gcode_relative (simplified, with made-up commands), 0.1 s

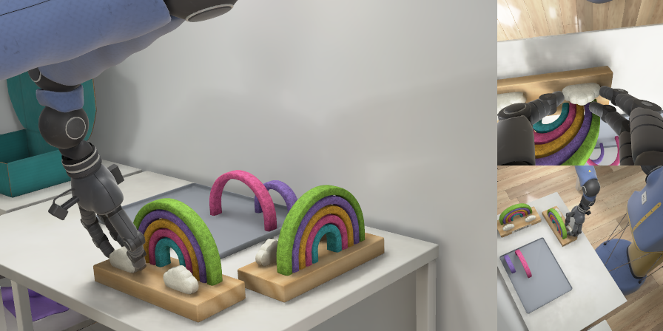R 550 -27 866, 32 16 -93, -26 96 8, 52, tips 0 -39 176, 15 42 178, -15 27 176. Camera 280 -1357 1389, 34 90 -27, 93 -37 -6

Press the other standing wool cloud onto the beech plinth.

G91 G1 X0.0 Y0.1 Z1.2 A0.0 B0.0 C0.0 S38.4
M100 (thumb) 0.0 -2.0 0.2
M100 (index) 0.0 1.1 0.1
M100 (middle) 0.0 1.2 0.1
